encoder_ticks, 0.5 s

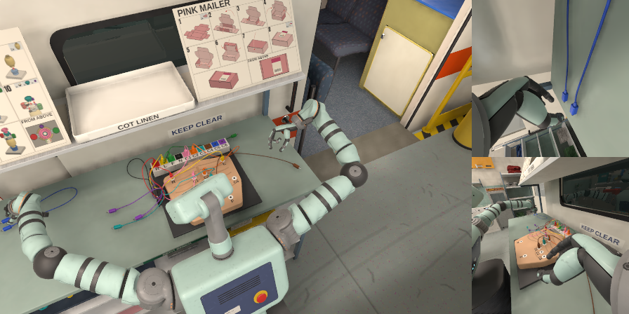R joints 87 117 -51 90 -47 113 129, 431 -361 200, -51 57 -64, 74 67 0, 16, tips 13 19 104, 13 59 105, 5 37 62. L joints 124 84 -115 56 81 -54 21, 697 659 55, -8 72 -69, -99 -11 0, 16, tips 13 -19 104, 13 -59 105, 6 -37 62. Torso joints 58. Base. Camera -223 124 1096, 58 -28 -76, -45 -89 -2
3032,3384,1466,3073,1511,3330,3516,16,13,19,104,13,59,105,5,37,62,3456,3006,745,2688,2974,1437,2282,16,13,-19,104,13,-59,105,6,-37,62,58,0,0,2048

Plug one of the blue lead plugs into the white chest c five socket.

3032,3384,1466,3072,1511,3330,3516,16,13,19,104,13,60,105,5,37,62,3396,3000,747,2669,2955,1504,2281,16,13,-19,104,13,-60,105,6,-37,62,58,0,0,2048
